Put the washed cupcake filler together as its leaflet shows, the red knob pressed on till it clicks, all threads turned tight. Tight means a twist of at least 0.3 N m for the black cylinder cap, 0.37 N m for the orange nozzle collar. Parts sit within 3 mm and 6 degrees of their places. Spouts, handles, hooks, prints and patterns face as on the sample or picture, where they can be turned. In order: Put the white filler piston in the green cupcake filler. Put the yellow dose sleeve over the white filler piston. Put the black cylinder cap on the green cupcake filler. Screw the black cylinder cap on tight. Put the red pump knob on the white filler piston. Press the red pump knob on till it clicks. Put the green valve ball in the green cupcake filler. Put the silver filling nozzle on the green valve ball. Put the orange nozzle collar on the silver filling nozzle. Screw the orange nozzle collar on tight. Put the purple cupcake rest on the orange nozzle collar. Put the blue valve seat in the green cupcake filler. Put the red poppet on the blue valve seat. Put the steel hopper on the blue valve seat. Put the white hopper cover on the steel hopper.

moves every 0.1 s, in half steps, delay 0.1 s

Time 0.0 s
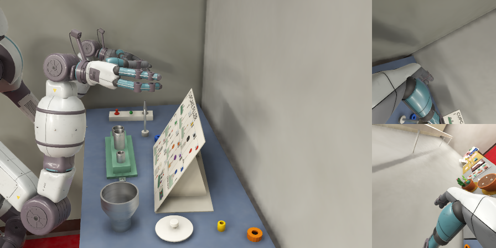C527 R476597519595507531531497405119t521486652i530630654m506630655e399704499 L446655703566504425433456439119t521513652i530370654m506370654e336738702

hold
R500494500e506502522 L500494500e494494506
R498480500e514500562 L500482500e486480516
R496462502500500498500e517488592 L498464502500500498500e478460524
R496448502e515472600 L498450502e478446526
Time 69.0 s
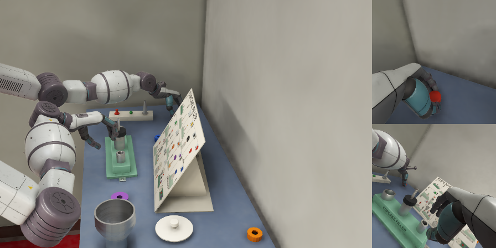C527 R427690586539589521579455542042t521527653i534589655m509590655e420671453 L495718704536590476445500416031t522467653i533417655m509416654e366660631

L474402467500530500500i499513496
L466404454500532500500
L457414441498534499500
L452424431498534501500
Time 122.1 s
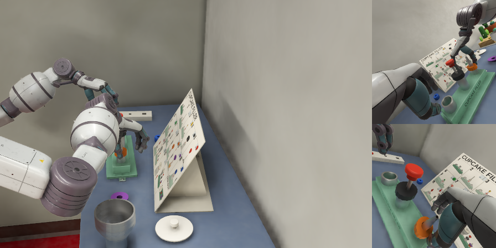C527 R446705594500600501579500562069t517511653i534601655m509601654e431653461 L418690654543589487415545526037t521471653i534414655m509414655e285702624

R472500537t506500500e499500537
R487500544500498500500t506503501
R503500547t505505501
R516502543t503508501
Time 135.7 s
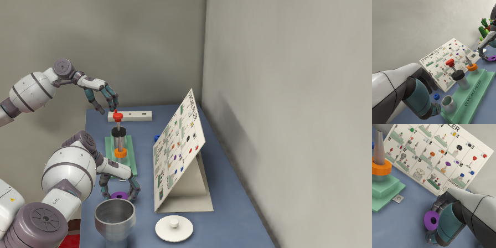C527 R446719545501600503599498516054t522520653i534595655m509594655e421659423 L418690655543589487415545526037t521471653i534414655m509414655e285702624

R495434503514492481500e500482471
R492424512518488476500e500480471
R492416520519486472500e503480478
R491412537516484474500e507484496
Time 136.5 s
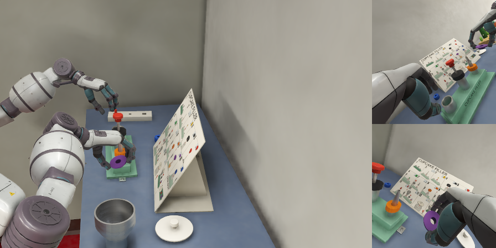C527 R444687562526594522589468533054t522520653i534595655m509594655e425652424 L418690654543589487415545526037t521471653i534414655m509414655e285701624

R490446593490482505500e543470592
R493450598484482512500e541462606
R494462601480484519500e537458614
R494476594478484523500e529462611
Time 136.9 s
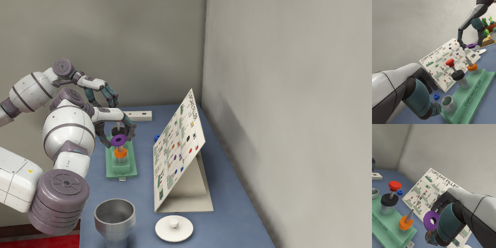C527 R442679581515598513587481546054t522520653i534595655m509594655e433645445 L418689655543589487415545526037t521471653i534414655m509414655e286701624

R494490588478486525500e520470604
R496506568481488521500e510482583
R500512548487490517500e504488556
R499518523493494510500
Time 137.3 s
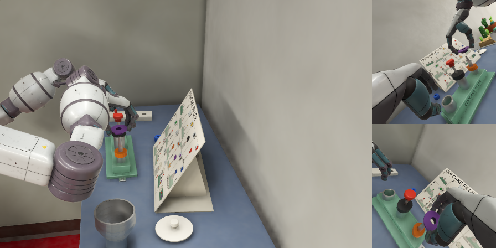C527 R440681593500600501584499555054t522520653i534595655m509594655e436640462 L418690655543589487415545526037t521471653i534414655m509414655e285701624

R500510506
hold
R501500498502500501500
hold
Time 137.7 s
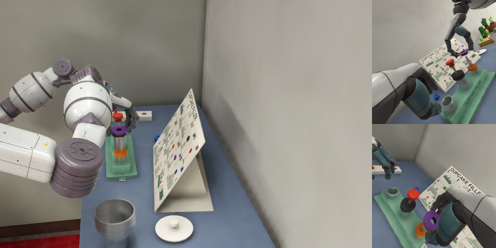C527 R440681593499600501583500555054t522520653i534595655m509594655e436641464 L418690654543589487415545526037t521471653i534414655m509414655e285702624

hold
hold
hold
R502516499
R504532499499500502500
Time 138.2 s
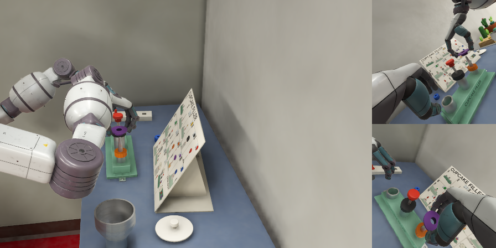C527 R440682593499600501583500555054t522520653i534595655m509594655e436641463 L418690655543589487415545526037t521471653i534414655m509414655e285702624

R504546499
R502544499
R500542500e494516494
R498540499e495514496
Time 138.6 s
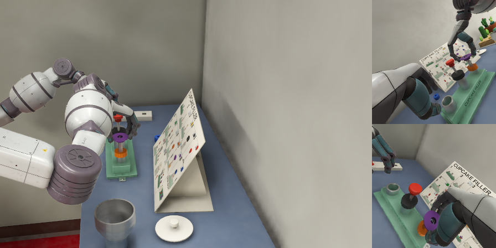C527 R441691593498600501583501555054t522520653i534595655m509594655e434646462 L418690655543589487415545526037t521471653i534414655m509414655e285702624

R500530500
R500522500
R500518500
R498524499
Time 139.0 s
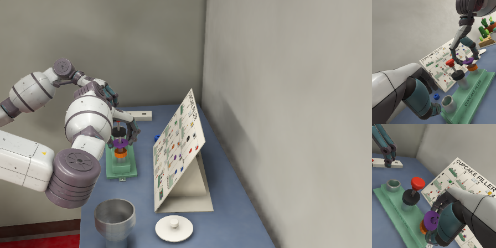C527 R441697593498600501583501555054t522519653i534595655m509594655e433648462 L418690655543589487415545526037t521471653i534414655m509414655e285702624

R500526500
R500520500
R500510500
hold
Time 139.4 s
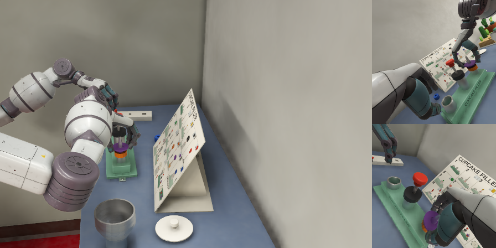C527 R441700593498600501583501555054t522519653i534595655m509594655e432650462 L418690655543589487415545526037t521471653i534414655m509414655e285702624

hold
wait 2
R500500500500502500500t500505500i500497500m500498500
R500500500500506500500t500501500i500499500m500499500
R500500500500508500500t500499500i500501500m500501500
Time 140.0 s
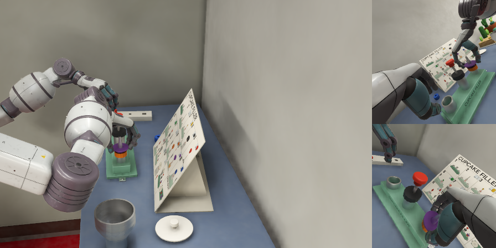C527 R441700593498600501585501553056t522518654i534595655m509594655e432650462 L418690654543589487415545526037t521471653i534414655m509414655e285702624

R500502500500508500500
Rt500499500i500501500m500501500
Ri500502500m500502500
Rt500495500i500505500m500506500
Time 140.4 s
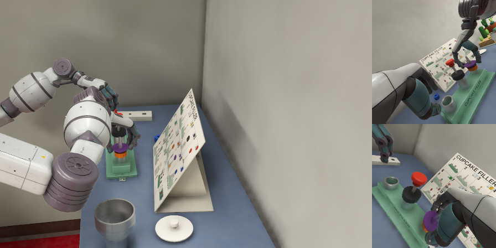C527 R441700593498600501586501551058t521517653i534596655m509595655e432651463 L418690655543589487415545526037t521471653i534414655m509414655e285702624

Rt500493500i500508500m500510500
Rt500491500i500510500m500511500
R500496500t500495500 L502500501m500499500
R500480500i499504500 L521500500501494504500t501503500i500496500m500496500
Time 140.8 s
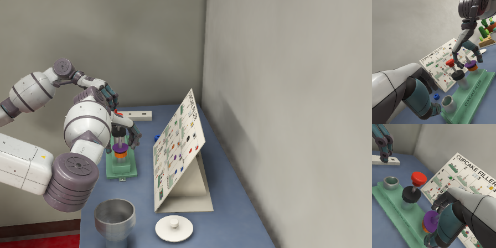C527 R441700593498600501586501551078t521509654i534607655m509607655e432651463 L418690655543589487415545526037t521471653i534414655m509414655e286702624

R500458500e510476503 L546502501501488511500t501507500i500493500m500492500
R498436499504500493500e515468500 L573506499499480516500t500508500i500492500m500492500
R492426498507502485500e514470496 L592510501501474519500
R470434495511502478500e506486494 L602516500500472521500
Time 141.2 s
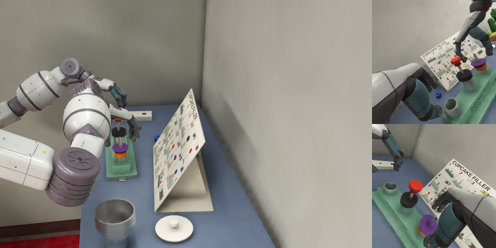C527 R440689593503600503586496550079t521508653i533608655m509608655e434646463 L430692655535593491408536515052t521478653i534406655m509405655e296700626

R450446493514502473500e501496496 L606512503502470521500t500501500
R430480491515502471500e492516500 L606518503501470523500
R419512490514504469500e486536506 L606524501501470523500
R419530490514504469500e481546509 L606526503501470523500
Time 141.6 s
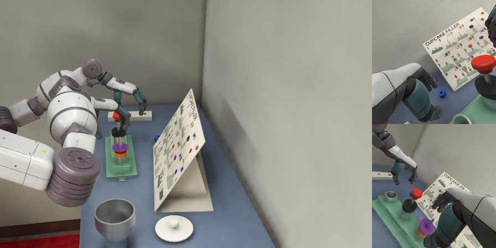C527 R429683591523597513584474547079t521508653i533608655m509608655e433648462 L451695656521598496402521496054t521479653i534405655m509405655e318696627

R427538492515502471500e478546510 L604534502501470523500
R444538493511502478500e481540509 L597542502502470521500
R458530494507500483500e485530508 L587548501502472521500
R476518497505500491500e490516505 L563550500501478517500
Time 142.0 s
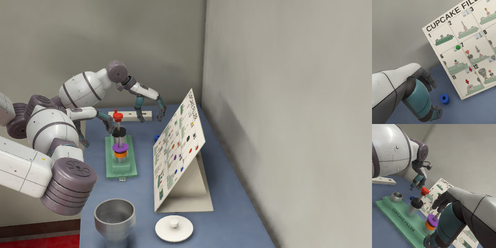C527 R418689590539590521579456543079t521508653i533608655m509608655e429656464 L469703656505600499403505477054t521479653i534405655m509405655e340690623

R490508499e495508503 L537548501502484513500
L515532500502490507500
hold
hold
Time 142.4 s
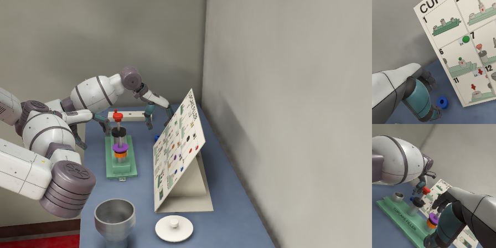C527 R417690590540589522578455542079t521508653i533608655m509608655e429657464 L474710657499600499405499469054t521479653i534405655m509405655e346688620

hold
hold
hold
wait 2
L500518500
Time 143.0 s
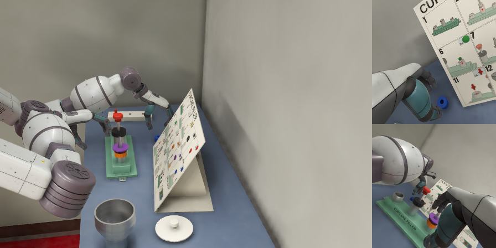C527 R417690590540589522578455542079t521508653i533608655m509608655e429657464 L474710657499600499405499469054t521479653i534405655m509405655e345688620

L501536498
L499550498
L499548498
L500542500
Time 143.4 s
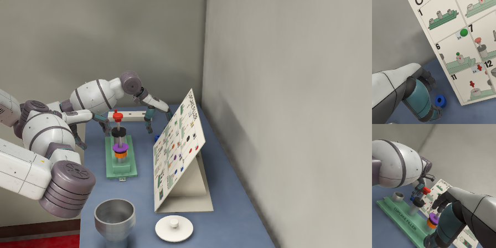C527 R417690590540589522579455542079t521508653i533608655m509608655e429657464 L474717656499600499405499469054t521479653i534405655m509405655e344690619

L500532500
L500518500
hold
hold
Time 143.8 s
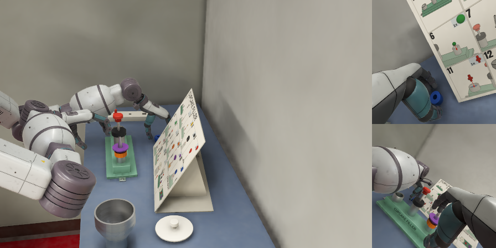C527 R417690590540589522578455542079t521508653i533608655m509608655e429657464 L474722656499600499405499469054t521479653i534405655m509405655e343691618

hold
Lt500496500i500505500m500504500
Lt500495500i500507500m500505500
Lt500495500m500505500
Lt500496500i500507500m500505500
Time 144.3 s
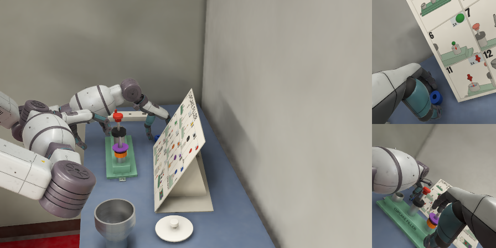C527 R417690590540589522578455542079t521508653i533608655m509608655e429657464 L474722656499600499405499469046t521476653i534410655m509409655e343691618

Lt500496500i500507500m500505500
Lt500496500i500507500m500505500
Lt500496500i500507500m500505500
Lt500495500i500507500m500505500
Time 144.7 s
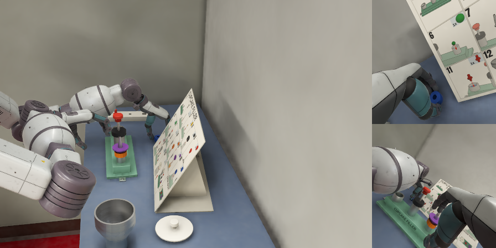C527 R417690590540589522578455542079t521508653i533608655m509608655e429657464 L474722656499600499405499469035t521471653i534418655m509415655e343691618

Lt500501500i500502499m500505500
Lm500505500
Lm500505500
Lt501496500i499502500m500500499
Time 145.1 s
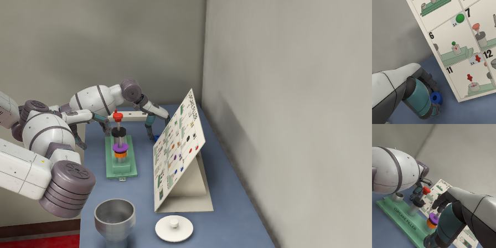C527 R417690590540589522578455542079t521508653i533608655m509608655e429657464 L474722656499600499405499469032t521473654i534420655m509421655e343691618

Lt501492499i499504500m500500499
Lt501489498i499504499m500501499
L500490500501498498500t500491498m500503499
L498470499502496494500i499506498m500504499
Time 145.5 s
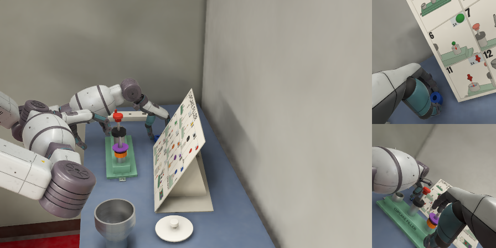C527 R417690590540589522579455542079t521508653i533608655m509608655e429657464 L474722656499600500405499469030t521470653i534420655m509420654e343691618

L489446497505490489500
L473428494509484484500
L453424488510478480500
L433426486509474478500t501490499m500504499
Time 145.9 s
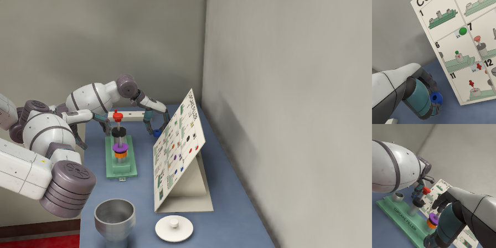C527 R417690590540589522579455542079t521508653i533608655m509608655e429657464 L469709655510599505409511460030t521471653i534421655m509421654e337696616

L416438481505472483500t501489498i499506499
L405450482499472489500
L401462480494472498500t501489498e452534465
L399474482491472508500i499507498m499505498
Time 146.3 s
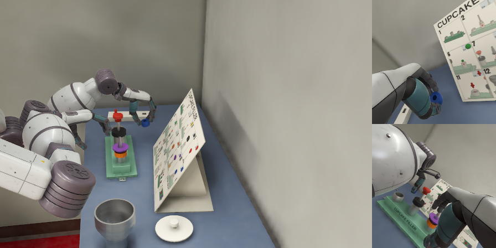C527 R417690590540589522578455542079t521508653i533608655m509608655e429657464 L452698652517598509420519443029t521470653i534421655m509421655e323704610

L403486481489472515500
L409498483485474521500
L427512486487478523500
L450522491490484520500
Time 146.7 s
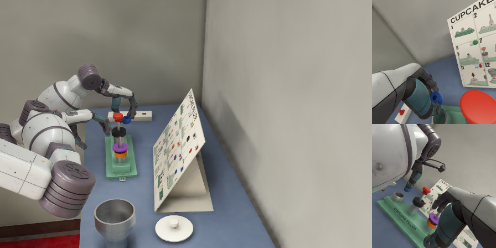C527 R417690590540589522579455542079t521508653i533608655m509608655e429657464 L435696649508600503429508430029t521470653i534421655m508421654e319707606

L475520494493490515500
L490512497
L498502499499498504500
hold
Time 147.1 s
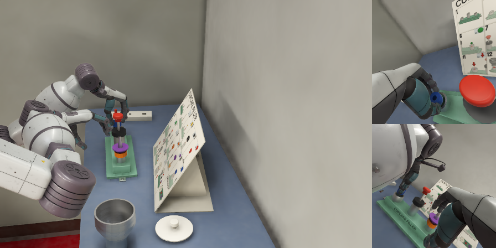C527 R417690590540589522578455542079t521508653i533608655m509608655e429657464 L429699647500600500433500425029t521470653i534421655m508421654e319708605

hold
hold
L504510501
L507518504
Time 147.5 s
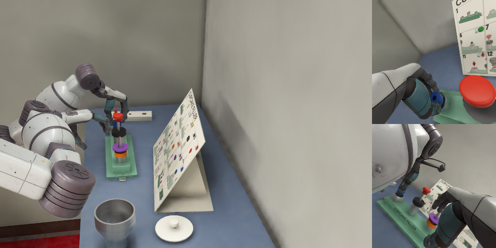C527 R417690590540589522578455542079t521508653i533608655m509608655e429657464 L430700648500600500434500425029t521470653i534421655m508421654e320708605

L507520504
L504514501
L500514500
L498514499
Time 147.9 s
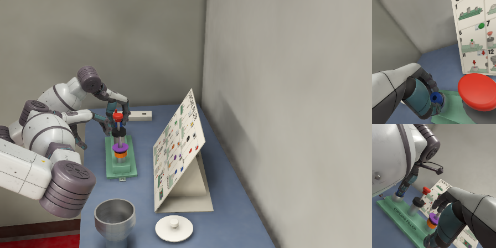C527 R417690590540589522578455542079t521508653i533608655m509608655e429657464 L430704648500600500433500425029t521470653i534421655m508421654e319708604

L500510500
L500504500
hold
hold
hold
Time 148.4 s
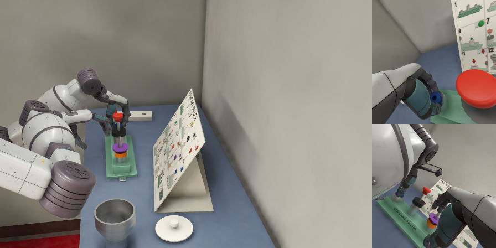C527 R417690590540589522578455542079t521508653i533608655m509608655e429657464 L430705648500600500433500425029t521470653i534421655m508421654e318708604

L500500500500502500500t500494499i500503499m500502499
L500500500500504500500t499500500i500501500m500501500
L500500500500504500500t500501500i500499500m500499500
L500500500500504500500
L500500500501506498500t501500500i500499500m500499500
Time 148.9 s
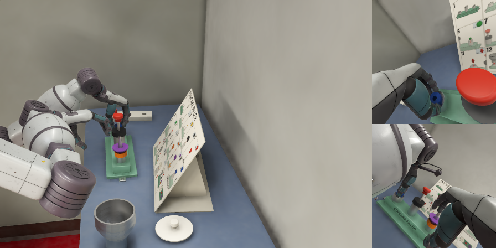C527 R417690590540589522578455542079t521508653i533608655m509608655e429657464 L430705648500600500432500427032t520472654i534420655m508420654e318708604

Lt500501500i500498500m500498500
L500500500500504500500t500505500i500494500m500494500
Lt500507500i499489500m500490500
Lt501508500i500488500m500488500
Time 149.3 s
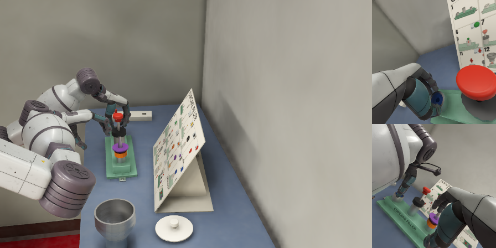C527 R417690590540589522578455542079t521508653i533608655m509608655e429657464 L430705648500600500429500429046t520478654i533411655m509412654e317708605

Li500491500m500491500
Lt501501500
hold
L503496505500498500500
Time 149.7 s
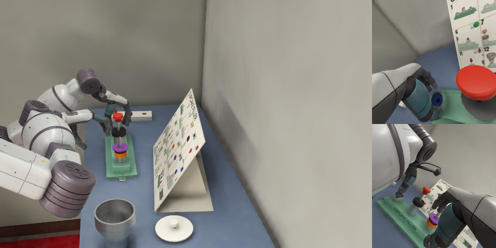C527 R417690590540589522578455542079t521508653i533608655m509608655e429657464 L430705648500600500429500429055t521480654i534405655m509405654e317708605

L512490514500496500500
L522488523500492500500
L525496527500492500500t500499500
L518504522500494500500
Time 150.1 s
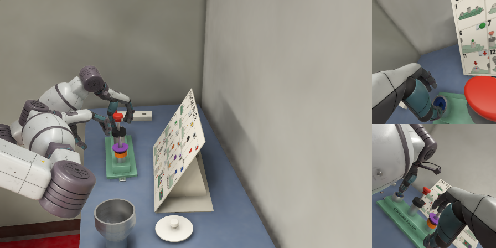C527 R417690590540589522578455542079t521508653i533608655m509608655e429657464 L434703652500600500433500426054t521480654i534405655m509405654e322706606

L509512513
L503512505
L500514500
L499512498
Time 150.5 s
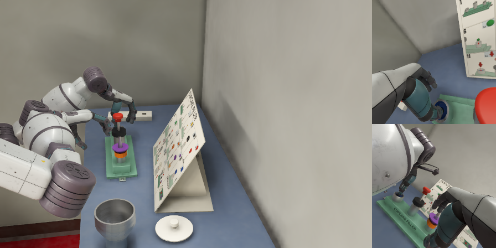C527 R417690590540589522578455542079t521508653i533608655m509608655e429657464 L435706654500600500433500425054t522479654i534405655m509405654e322706606

hold
L500498500
L500484500
L500480500
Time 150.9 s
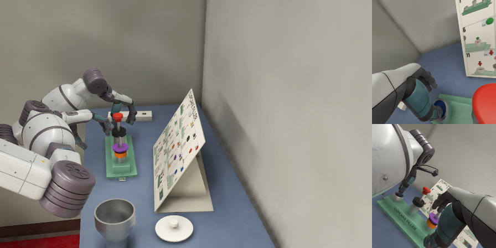C527 R417690590540589522578455542079t521508653i533608655m509608655e429657464 L435705653500600500433500425054t522479654i534405655m509405654e322706606

hold
hold
hold
hold
hold
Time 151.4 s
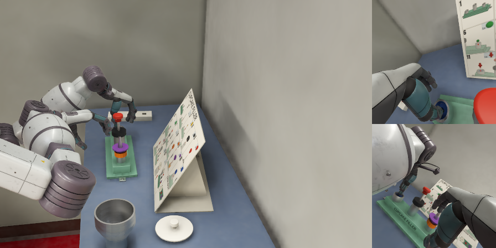C527 R417690590540589522578455542079t521508653i533608655m509608655e429657464 L435704653500600500433500425054t522479654i534405655m509405654e322706606

L498478506503502497500
L493458517507506492500
L483454543513514485500
L473468569518520482500
L465482596520524481500
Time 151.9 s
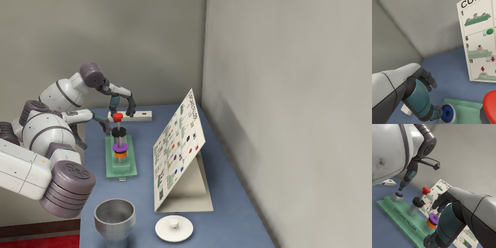C527 R417690590540589522579455542079t521508653i533608655m509608655e429657464 L433697659506600506429509430054t522479654i534405655m509405654e316705612

L461488607520526483500
L461500614514528490500
L463504614509528499500
L464510617500528508500
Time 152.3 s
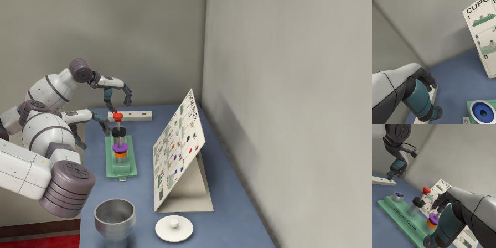C527 R417690590540589522578455542079t521508653i533608655m509608655e429657464 L427695680517597515419523446054t522479654i534405655m509405654e302701625

L467516615493526515500
L471522610486526519500
L475528597483524522500
L480532571483518520500
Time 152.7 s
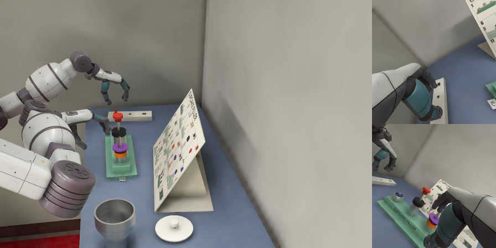C527 R417690590540589522578455542079t521508653i533608655m509608655e429657464 L420699702509599507408511462054t522479654i534405655m509405654e300688642

L489532545489512515500
L494522519494506506500
hold
L501498498500500500500
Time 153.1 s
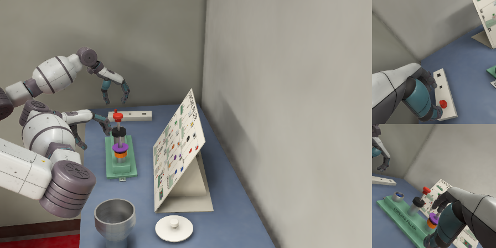C527 R417690590540589522579455542079t521508653i533608655m509608655e429657464 L417704710500600500405500468054t522479654i534405655m509405654e302683646

L501498498
hold
L500502500
hold
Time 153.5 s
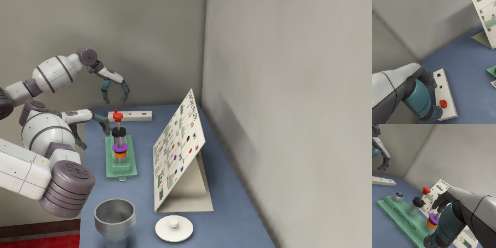C527 R417690590540589522579455542079t521508653i533608655m509608655e429657464 L417704710500600500405500468054t522479654i534405655m509405654e302683646

hold
L498520499t500497500i500503500m501502500
L496538499t500494500i500507500m501505500
L496550499t500491500i500510500m500508500
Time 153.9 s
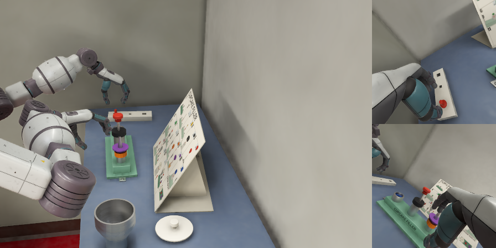C527 R417690590540589522579455542079t521508653i533608655m509608655e429657464 L417707709500600500405500468049t522477654i534408655m509407654e302684645

L498544501t500495500i500507500m500510500
L498540501t500495500i500506500m500505500
L498534499t500495500m500504500
L500518500t500494499i500505499m500502499
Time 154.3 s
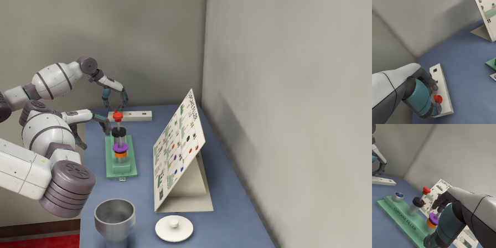C527 R417690590540589522579455542079t521508653i533608655m509608655e429657464 L417715710500600500405500468033t522469654i534416655m509416655e301686643

Lt500499499i500501499m500501500
Lt500499500m500501500
Li500499500
hold
Lt500498500i500502500m500503500
Lt500494500i500504500m500505500
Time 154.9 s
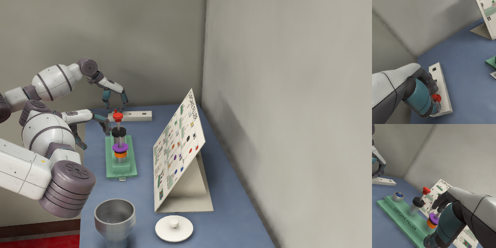C527 R417690590540589522578455542079t521508653i533608655m509608655e429657464 L417716710500600500405500468029t522467654i534418654m509418654e301686643

Li500504500
Lt499495500i500504500m500505500
Lt499495500i500504500m500505500
Lt500495500i500504500m500505500
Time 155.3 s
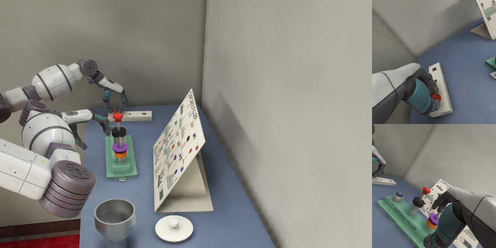C527 R417690590540589522578455542079t521508653i533608655m509608655e429657464 L417716710500600500405500468017t521460654i534423654m509424654e301686643

Lt500495500i500504500m500505500
Lt500495500i500504500m500505500
Lt500495500i500504500m500505500
Lt500495500i500505500m500505500
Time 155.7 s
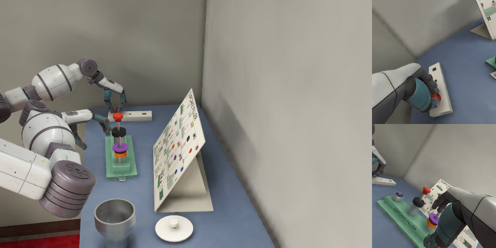C527 R417690590540589522578455542079t521508653i533608655m509608655e429657464 L417716710500600500405500468005t521454654i534428655m509431655e301686643

Lt500500499i500505500m500505500
L500502500t500496498i499501499m500501499
Lt501491497i499501499m500501498
hold
